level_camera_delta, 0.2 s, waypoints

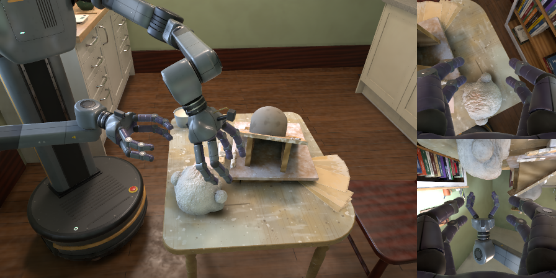R -154 535 695, 91 14 -40, 40 0 91, 89, tips 22 -54 176, 22 54 176, -22 54 176, -22 -54 176. L 52 532 583, 46 87 -20, -40 0 -91, 90, tips 22 54 176, 22 -55 176, -22 -55 176, -22 54 176. Camera 1415, 0 60 80, 100 0 0

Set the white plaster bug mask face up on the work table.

done
